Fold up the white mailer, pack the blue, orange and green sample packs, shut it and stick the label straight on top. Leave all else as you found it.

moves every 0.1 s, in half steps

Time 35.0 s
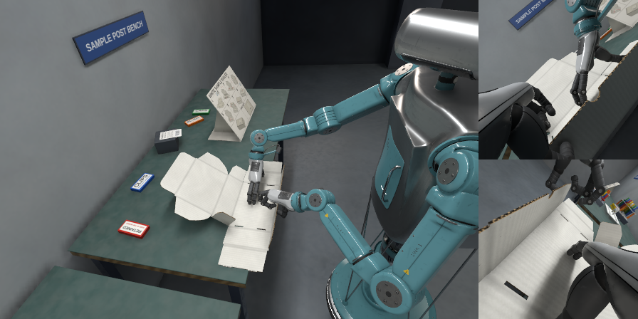C538 R502702454500600505469504405096t515463606i521629607m504633607e575643484 L509687414463591520580542457031t517485607i516422607m506457574e577667329

Rm500492507 L437500514
L445508510
Rm500491507 L475504504499502499500
R507524501i500501500m500491506 L504490496497506495500
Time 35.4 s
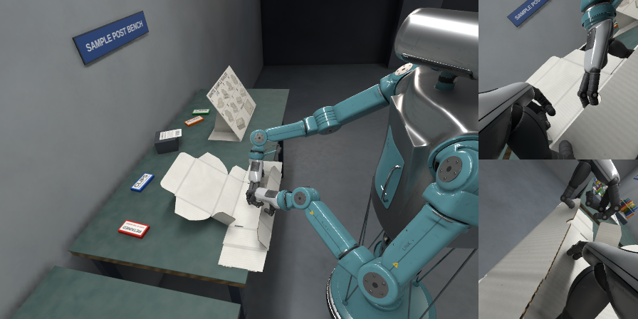C538 R502702454500600504469504405096t515463606i521629607m504633607e575643484 L500687416463591520580542457029t516483607i516422607m506457574e571666332

Rm499490506 L526476486491514486500t499500499
L531466480483524480500
L512468481478536483500
Rm500490507 L485472484478544491500t499501500
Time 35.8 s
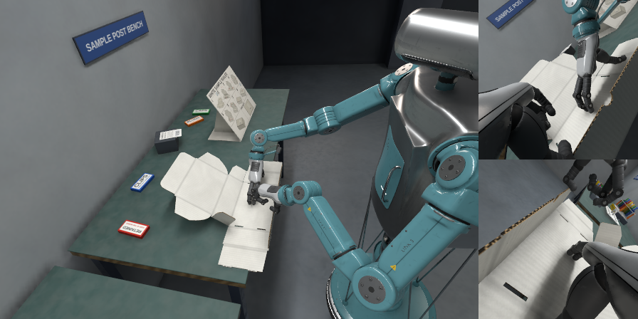C538 R502702454500600504469504405096t515463606i521630607m504632608e575643484 L506681413476596515575528440028t516482606i516422607m506457574e564659326

L464478487477550498500t500502500
L453480487477554501500
Rm500489507 L447480487479556503500t501501500
L447480487480554504500
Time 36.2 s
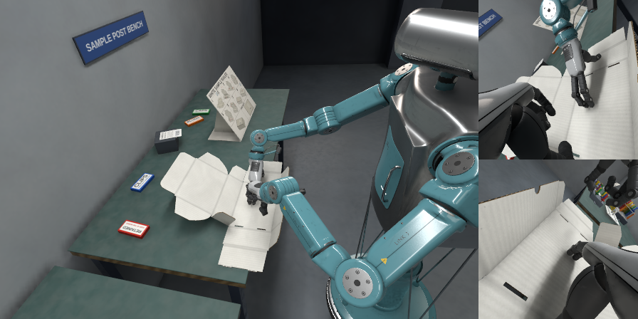C538 R502702454500600504469504405096t515463606i521630607m504632608e575643484 L498677410479597508551518416029t515484607i516422607m506457574e551645322

L448482489481554507500
L451482489479554505500
Rm500488507 L451482489479556505500
L450480490479556505500
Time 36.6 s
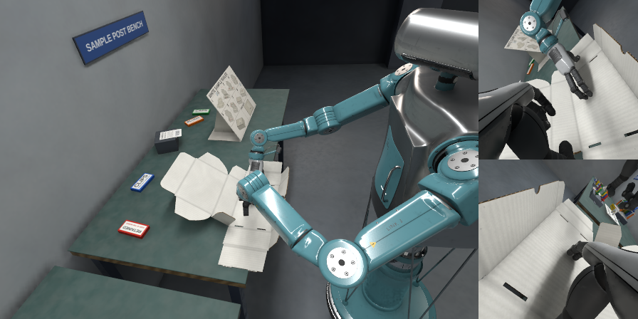C538 R502702454500600504469504405096t515463606i521630607m504631608e575643484 L487672407476597501508503400029t516484607i516422607m506457574e542634327

L450482490479554505500
L453484490479550505500
L468490493486532504500
Rm501488507 L489498498496512502500
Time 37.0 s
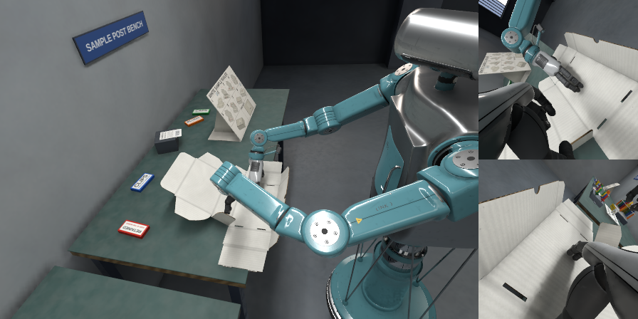C538 R501702454500600504469504405096t515463606i521630607m504631608e575643484 L478669405473596497475490404029t516484607i516422607m506457574e535625339

hold
hold
hold
hold
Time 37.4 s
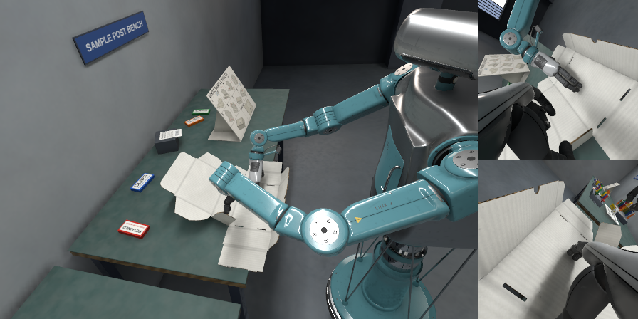C538 R501702454500600504469504405096t515463606i521630607m504631608e575643484 L478669405472596497474490404029t516484607i516422607m506457574e536625339

L494502500
hold
Rm501487507 L496502502
hold
hold
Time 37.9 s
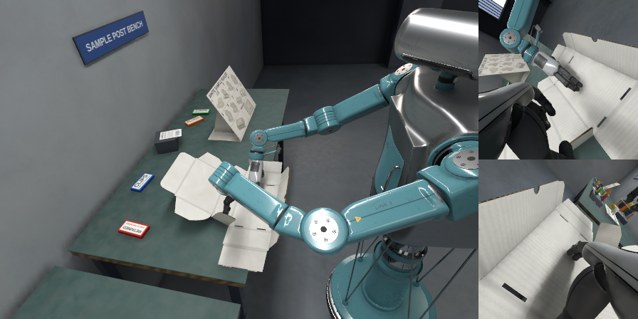C538 R501702454500600504469504405096t515463606i521630607m504631608e575643484 L477669405472596497474490404029t516484607i516422607m506457574e535625339

Lt506490503i504506504m499503503
Lt507484501m499499508
Lt506486501i504507504m499496510
Lt505493501i502507503m500496510
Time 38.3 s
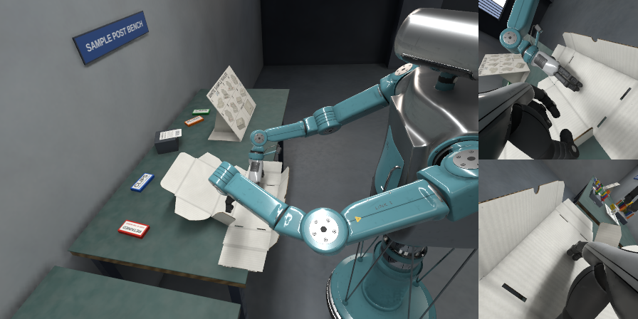C538 R501702454500600504469504405096t515463606i521630607m504631608e575643484 L477669405472596497474490404013t523469609i521429612m505455583e535625339

Li501507502m500495510
Lt501500502i500507502m500494509
Lt499501503i500507502m500493509
Lt498501504i500506502m499492509
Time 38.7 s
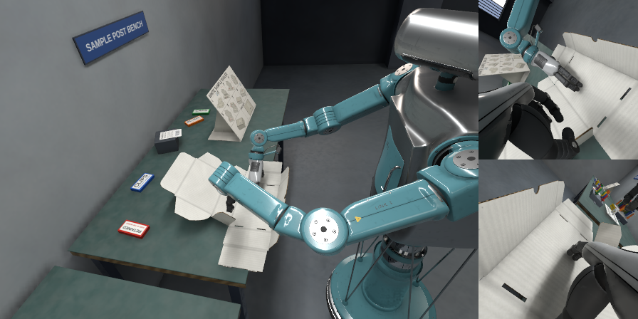C538 R501702454500600504469504405096t515463606i521630607m504631608e575643484 L477669405472596497474490404011t525469612i521438615m505448596e535625339

Lt498502505i500502503m500491509
Lt498502505i500499503m500490508
Lt498503504i500497503m500489507
Rm500487508 Lt498503504i500496503m500489507
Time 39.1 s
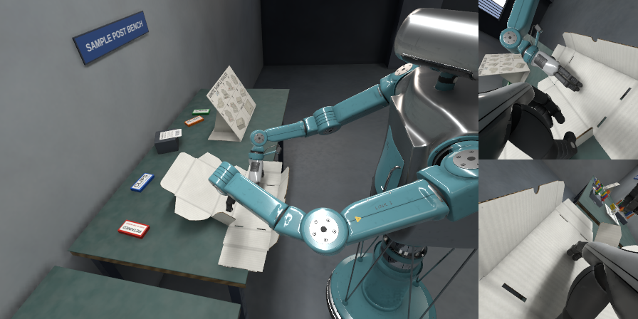C538 R501702454500600504469504405096t515463606i521630607m504631608e575643484 L477669405472596497474490404021t522472618i521437619m505435606e535625339

L496504502t499505504i500496503m500488506
L493518505t499508506i500496503m500487505
L490532505t500505504i500496503m500487504
L489540503t499504502i500496502m500490504
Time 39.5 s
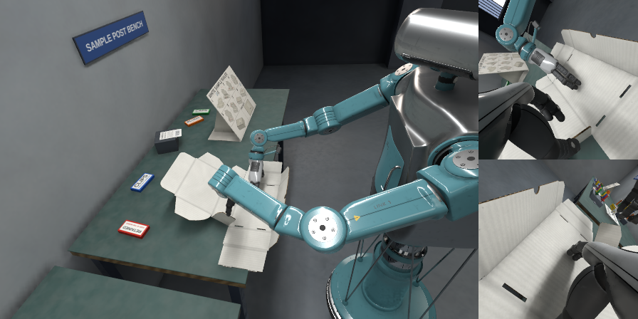C538 R501702454500600504469504405096t515463606i521630607m504631608e575643484 L476673405472596497474490404039t521479624i521431623m505419613e536626341

L488538505i500495502m500493504
L490534505i500496502m500495503
L493532505m499495503
L495530503m499495503
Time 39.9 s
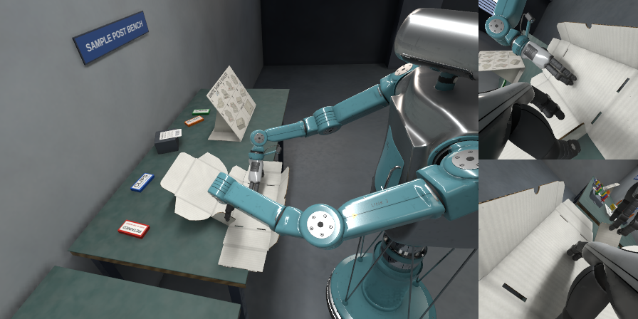C538 R501702454500600504469504405096t515463606i521630607m504631608e575643484 L475680406472596497474490404047t520481624i521427625m504411618e536628345

L495528503m500496503
L495526503m500496503
Rm501487507 L495524503m500495503
L496516502m500495502
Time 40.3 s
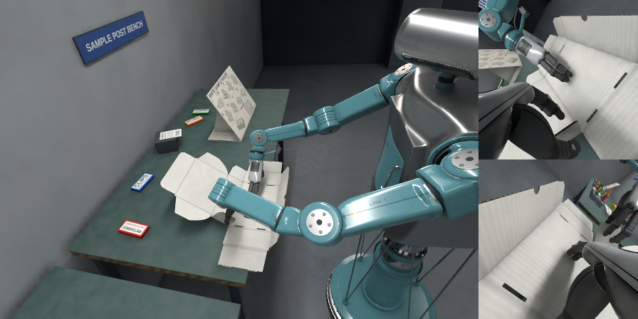C538 R501702454500600504469504405096t515463606i521630607m504631608e575643484 L474685407472596497474490404050t520481624i521427626m504405622e537629348

Lm500495502
Lm500495502
Lm500495502
Rm501487507 Lt500494501i500507500m500495501
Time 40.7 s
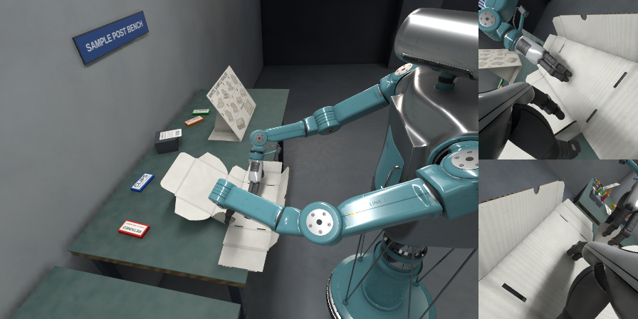C538 R501702454500600504469504405096t515463606i521630607m504631608e575643484 L474685407472596497474490404053t520481624i521427626m504398624e537630348

Lt499484501i501510500m500494501
Lt502473494i501517496
Lt503470490i500516495
Lt504471488i499516494
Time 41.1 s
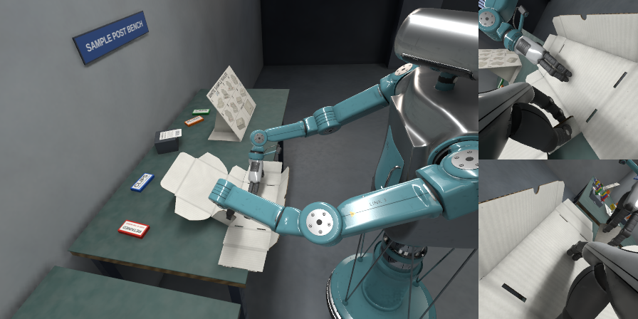C538 R501702454500600504469504405096t515463606i521630607m504630608e575643484 L474685407472596497474490404023t522456620i522442623m504393625e537630348

Lt503475487i498515493
Lt503474486
Lt502474484
Lt503476485
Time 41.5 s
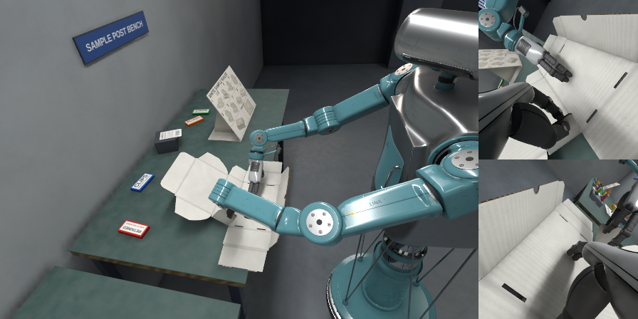C538 R501702454500600504469504405096t515463606i521630607m504630608e575643484 L474685407472596498474490404020t522451620i521439624m504393625e537630348

Lt504477486i499519492
Lt506478486
hold
hold
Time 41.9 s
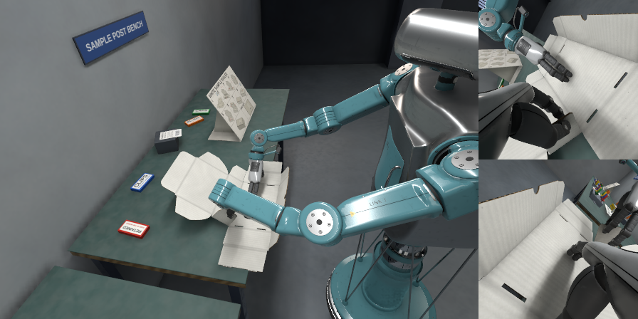C538 R501702454500600504469504405096t515463606i521630607m504630608e575643484 L474685407472596498474490404020t523451620i523439624m504393625e537630348

L508508497500486500500
L520512496500472500500
L527516494500472500500
L525520496501480499500
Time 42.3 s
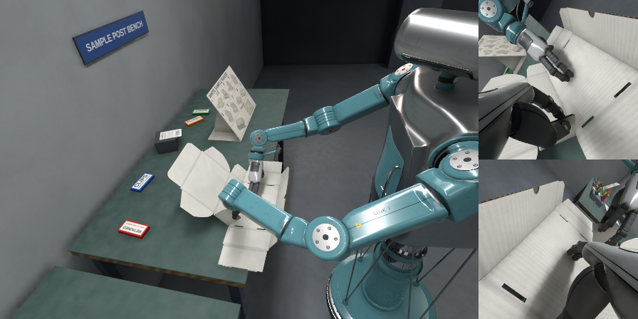C538 R501702454500600504469504405096t515463606i521630607m504630608e575643484 L478687406472596494490491401020t523451620i523439624m504393625e539634341

L525524496501488499500
L524528494501492499500
L521532495500494497500
L517534496500494497500
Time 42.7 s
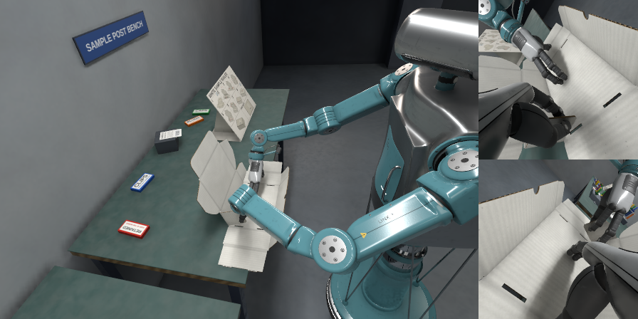C538 R501702454500600504469504405096t515463606i521630607m504630608e575643484 L483691406473596494496493400020t524451620i523439624m504393625e542638336

L513534498499496499500e508510491
L511534499496496499500e504506496
L506530500487496499500
L503524503477498498500
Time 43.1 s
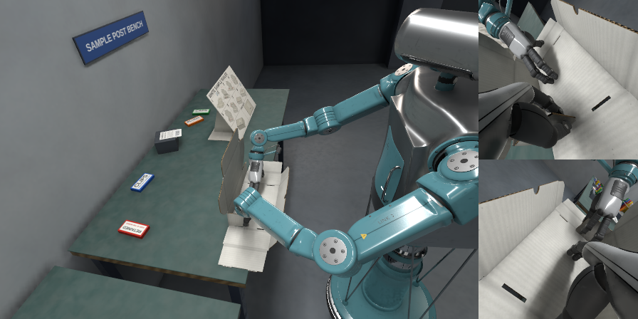C538 R501702454500600505469504405096t515463606i521630607m504630608e575643484 L485696406473596488499488401020t525451620i523439624m504393625e543639335

L499520504469498499500
L499524504466498499500
L497524500474500499500
hold
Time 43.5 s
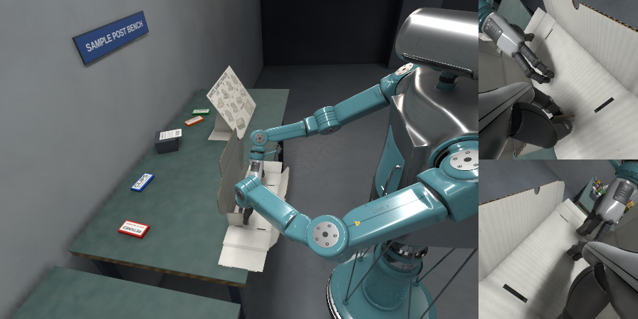C538 R502702454500600505468504405096t515463606i521630607m503631608e575643484 L485695407472593475498473404019t526452620i522439624m504397624e540636342

L498528487490498496500m501497502
Lm501498502
R506522505
R503500503 Lt501477485m501498502
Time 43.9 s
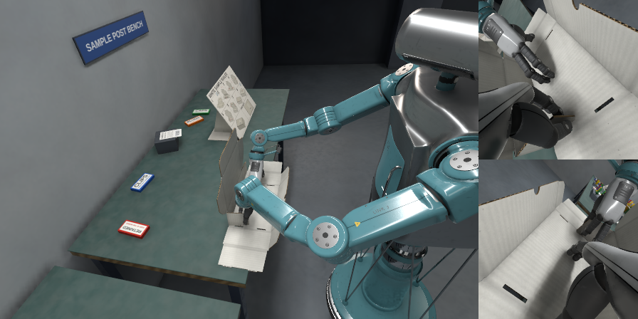C538 R502702454500600505468505405096t515463606i521630607m503631608e575643484 L485695407472593476498474403019t526452620i522439624m504397625e540636342

R501472501511502494500
R506448500505514497500
R513432498496526502500m500503499
R527430500489536506500m499510495
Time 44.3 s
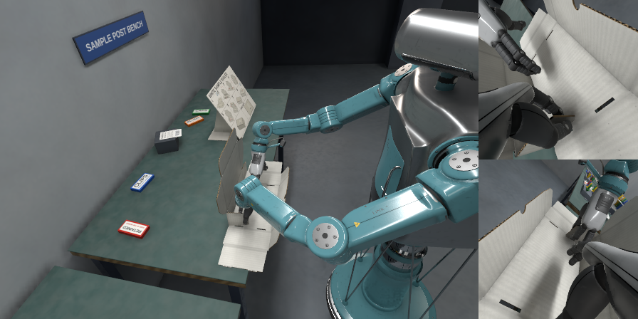C538 R504690453500600505456504410096t515463606i521630607m505621614e578645489 L485695407472593476498475403019t525452620i522439624m504397625e540636342

R534426501484542509500m499511494
R537426501482546511500
R534424501481546512500
R522424496482546514500
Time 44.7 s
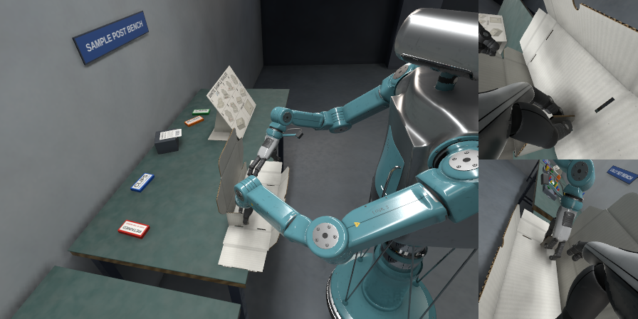C538 R512673453490599493430489430096t515463606i521630607m504630608e592653499 L485695407472593476498475403019t525452620i522439624m504397625e540636342

R511424491485546514500
R498424482487546515500
R489422479490546518500
R483422477491546519500
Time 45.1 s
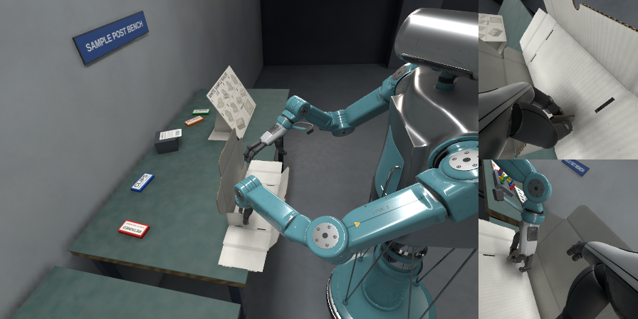C538 R511656449475596491413473459096t515463606i521630607m504630608e595656497 L485695407472593476498475403019t525452620i522439624m504397625e540636342

R479426479490544518500e477508450
R467438486491534516500
R448454499495524512500
R427474510499512504500e456462501
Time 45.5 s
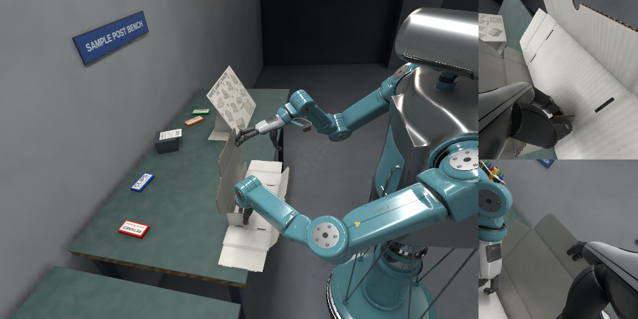C538 R503644447464593492409463481096t515463606i521630607m504630608e588655489 L485695407472593476498474403019t525452620i522439624m504397625e540636342

R413490516499504501500e455452514
R415500521
R422506519e468464503
R429512517e472462510
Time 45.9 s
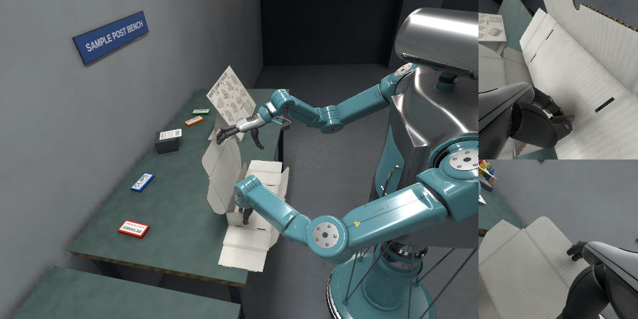C538 R486643451463593492409463482096t515463606i521630607m504629609e580646490 L485695407472593476498474403019t525452620i522439624m505397626e540636342

R442516518m500502499e481472507
R495518517e510508506
R553518518e541538520
R585522528501502496500
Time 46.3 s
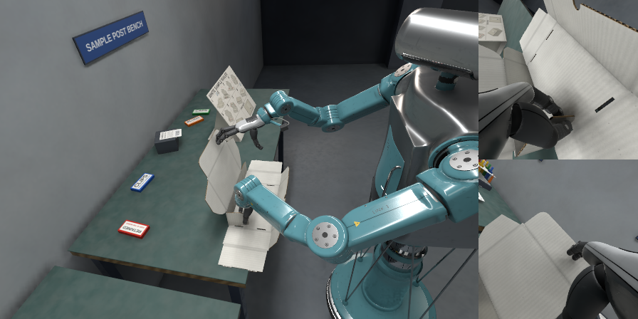C538 R490646455463593492409462482096t515463606i521630607m505631608e582647493 L485695407472593476498474403019t525452620i522439624m505397626e540636342

R590528537502502491500
R581536556503504481500m499500500
R571546577503506473500
R565550590504508469500
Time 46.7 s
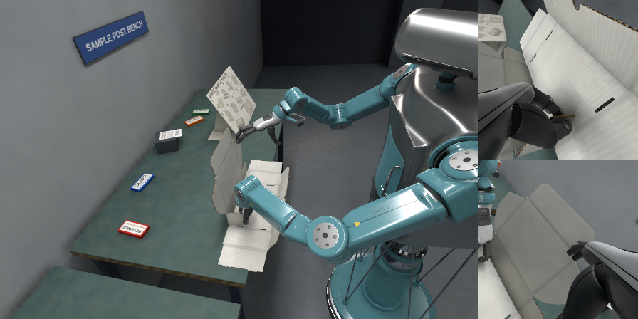C538 R507654468475597495404475485096t515463606i521630607m504631608e594651503 L485695407472593476498474403019t525452620i522439624m505397626e540636342

R561554591505508467500
R550556588505508464500
R536562583505508461500
R510570570505510459500
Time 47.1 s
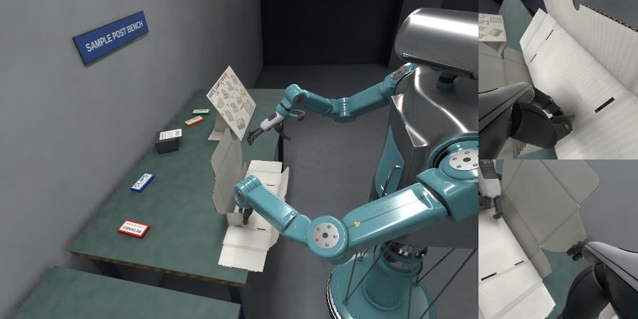C538 R518666486501600500400501490096t515463606i521630607m504631608e602649512 L485695407472593476498474403019t525452620i522439624m504397626e540636342

R485580556505512456500
R466580542504512463500
R456578531503508473500
R451570516502504486500
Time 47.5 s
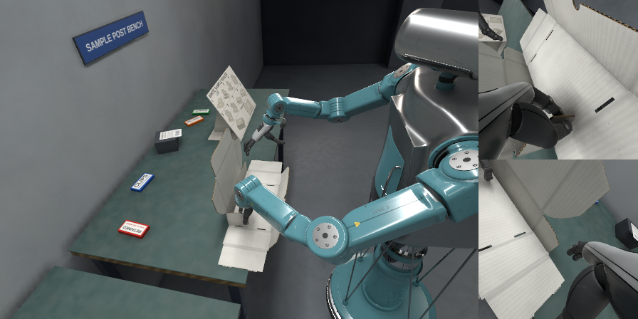C538 R513682495525597500403525497096t515463606i521630607m504631608e594646509 L485695407472593476498475403019t525452620i522439624m504397626e540636342

R453558498
R463540470
R477524447501500501500
R502512440
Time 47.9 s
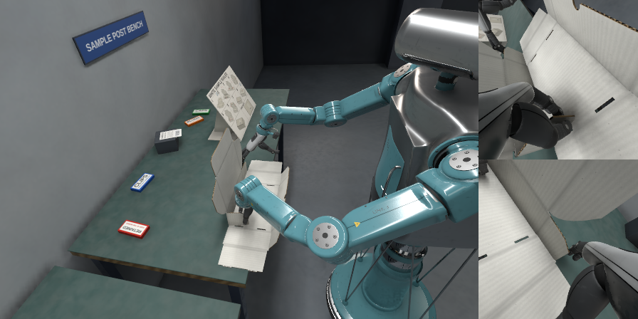C538 R507689487526597500403526498096t515463606i521630607m504631608e587647502 L485695407472593476498475403019t525452620i522439624m504397626e540636342

R527506446
R547504451 L499530489
R553502456
R534502471i501499500
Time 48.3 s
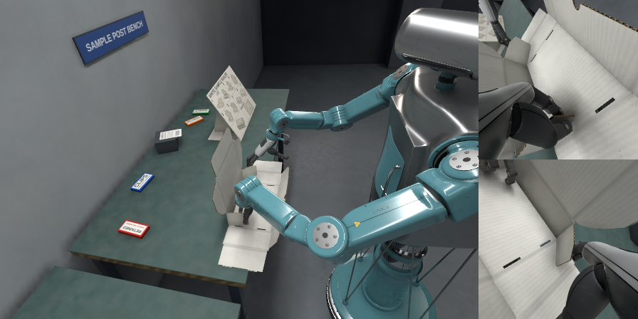C538 R517690478525597501403525498096t515463606i520630607m504631608e594652501 L485695408472593476498475403018t525452620i522439624m504398626e540636342

R509502490m500499500
Ri501499500
Ri502500500
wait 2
R496504499
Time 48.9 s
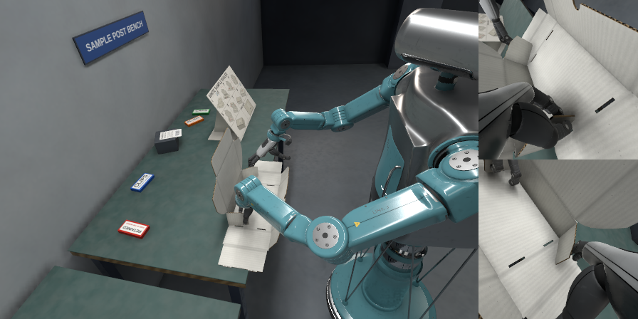C538 R517690477526597500403526498096t515463606i521630607m504630608e594653501 L485695408472593476498475403018t525452620i522439624m504398626e540636342

R493504499
hold
hold
hold
R507502468
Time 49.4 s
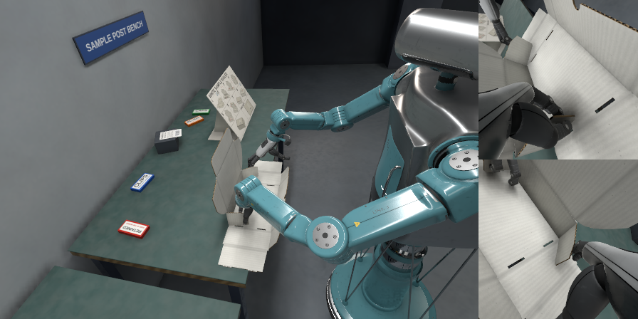C538 R517690477526597500403526498096t515463606i522630607m504630608e594653501 L485695408472593476498475403018t525452620i522439624m504398626e540636342

R514504440
R503504425
R485504430
R464502441
